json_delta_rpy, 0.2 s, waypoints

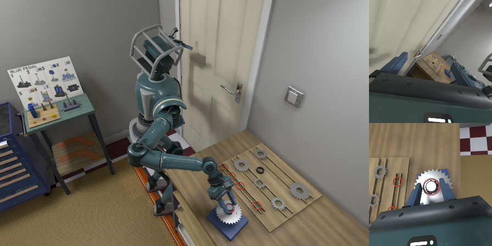R 191 -695 122, 30 -55 -78, -88 -48 0, 44. L 286 310 409, 60 -80 -7, -71 -57 42, 110. Base. Camera -132 -1156 1063, 20 73 -66, 96 -27 -1

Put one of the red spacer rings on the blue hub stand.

{"right": {"position": {"x": 0.0, "y": 0.0, "z": -10.0}, "rotation": {"roll": -0.4, "pitch": -0.2, "yaw": 0.4}, "grip": 0.38}, "left": {"position": {"x": 0.3, "y": 0.0, "z": -0.8}}, "base": {"forward": 0.3, "left": -0.6, "turn_left": 0.0}}
